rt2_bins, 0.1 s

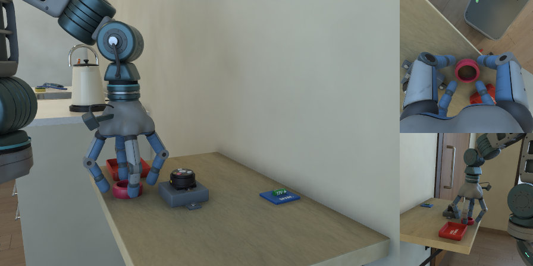R 392 -86 27, 0 0 -100, 26 97 0, 70, tips 0 -44 158, 44 0 157, 0 44 157, -45 0 157. Base. Camera 127 -651 250, 60 77 -21, 79 -62 0

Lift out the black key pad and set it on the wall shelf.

0 130 126 137 128 128 121 148 128 127 128 130 128 129 128 130 128 126 128 129 128 128 128
